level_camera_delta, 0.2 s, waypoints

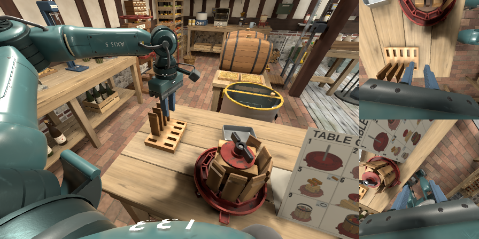R 347 162 31, 0 100 -1, 56 -1 -83, 52. L -37 282 386, 1 100 -1, -54 0 -84, 26. Base. Head 29 40. Camera 531, 0 64 76, 100 0 0

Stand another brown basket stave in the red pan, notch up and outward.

R500500500 L464509541500491501500 B500500500
